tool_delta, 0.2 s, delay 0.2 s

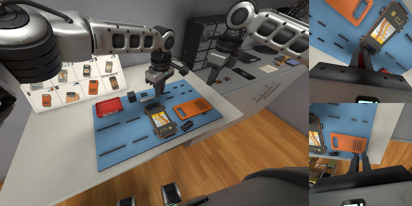R 223 265 360, 0 100 0, 70 0 71, 11. L 22 323 354, 1 100 0, -68 0 -73, 12. Base. Head -15 47. Camera 405, 0 74 68, 100 0 0

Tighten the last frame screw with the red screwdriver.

R500500500 L500500508500499467488 B500500500 E499500
